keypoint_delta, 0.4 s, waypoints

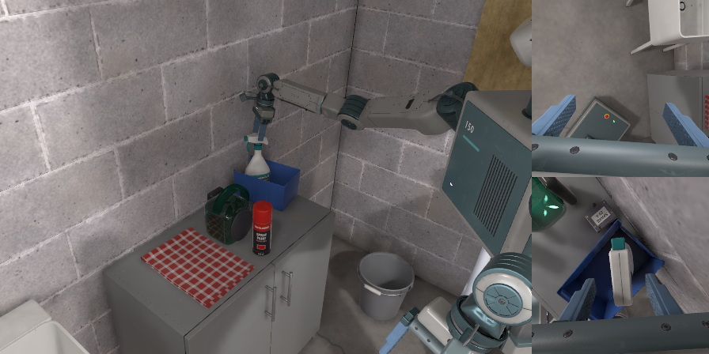R -8 795 1560, -16 99 -5, -30 0 95, 62. L 238 586 379, -32 95 2, -62 -22 75, 110. Camera 1074, 2 54 84, 100 -3 0

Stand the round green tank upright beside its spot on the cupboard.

R495466433500492466464496496 L501500499500499501500500501
